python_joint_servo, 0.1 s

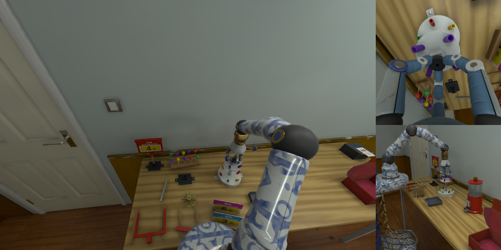R joints 45 41 32 93 -26 53 -135, 525 -202 187, 1 -2 -100, -65 76 -2, 21, tips 0 -21 145, 16 8 145, -15 9 145. Torso joints 586. Base. Camera 26 141 846, 80 -9 -59, -12 -99 0
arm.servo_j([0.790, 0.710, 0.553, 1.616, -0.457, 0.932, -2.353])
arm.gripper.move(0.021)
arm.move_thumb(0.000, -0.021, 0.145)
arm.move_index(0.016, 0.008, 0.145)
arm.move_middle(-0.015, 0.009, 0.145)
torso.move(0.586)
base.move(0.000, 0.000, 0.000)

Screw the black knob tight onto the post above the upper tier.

arm.servo_j([0.712, 0.684, 0.440, 1.614, -0.364, 0.909, -1.936])
arm.gripper.move(0.006)
arm.move_thumb(0.000, 0.006, 0.130)
arm.move_index(-0.008, -0.010, 0.126)
arm.move_middle(0.008, -0.011, 0.127)
